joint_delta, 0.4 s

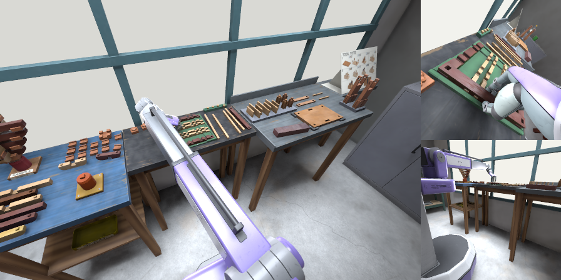R joints -10 94 272 -37 -99 96, 804 19 850, 0 -1 -100, -1 -100 1, 18, tips 14 30 122, 23 63 123, 6 63 123, -8 28 65, -17 31 56. Torso joints 502. Base. Camera 32 138 1487, 67 -30 -68, -41 -91 0

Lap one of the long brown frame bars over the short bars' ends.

R500500500500500500502t500499500i500500500m500501500r500499499l500499501 B500500500
